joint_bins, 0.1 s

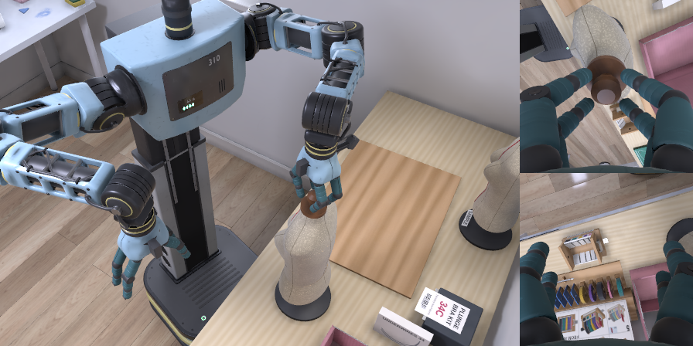R joints -23 111 31 113 110 -89 -57, 409 -347 1185, 0 0 -100, 0 100 0, 112, tips 19 -66 131, 19 66 131, -19 66 131, -19 -66 131. L joints 105 6 -88 65 102 -99 -129, 510 -12 1218, 0 0 -100, 99 -16 0, 28, tips 18 22 131, 19 -22 131, -19 -22 131, -19 23 131. Torso joints 823. Base. Camera 924 -525 1996, -51 45 -74, 66 75 0

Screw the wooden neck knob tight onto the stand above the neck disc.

128 128 128 128 128 128 128 255 128 128 128 128 128 128 128 128 128 128 128 128 131 128 124 128 132 130 171 60 128 128 128 128 128 128 128 128 128 128 128 128 128 128 128 128
